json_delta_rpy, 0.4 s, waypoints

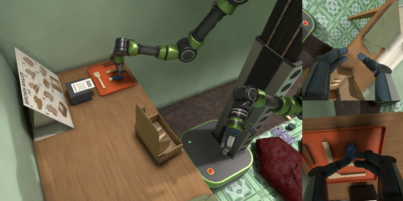R 560 -480 61, 1 3 -100, -3 100 3, 4, tips 0 -11 129, 12 11 131, -12 10 130. L 386 256 177, 32 27 -91, 69 58 42, 23, tips 0 21 146, 12 -20 147, -12 -20 147. Base. Camera 915 513 1019, -34 -56 -76, -88 46 5

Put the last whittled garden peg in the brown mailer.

{"right": {"position": {"x": 3.3, "y": -15.2, "z": 2.6}, "rotation": {"roll": 0.1, "pitch": 0.1, "yaw": -0.8}, "grip": 0.14, "thumb": {"thumb_x": 0.0, "thumb_y": -9.0, "thumb_z": 0.2}, "index": {"index_x": 0.0, "index_y": 8.6, "index_z": 0.3}, "middle": {"middle_x": 0.0, "middle_y": 9.0, "middle_z": 0.0}}, "left": {"position": {"x": 0.1, "y": -0.3, "z": 0.0}, "thumb": {"thumb_x": 0.0, "thumb_y": -0.2, "thumb_z": -0.1}, "index": {"index_x": 0.0, "index_y": -0.6, "index_z": 0.0}, "middle": {"middle_x": 0.0, "middle_y": -0.6, "middle_z": 0.0}}}
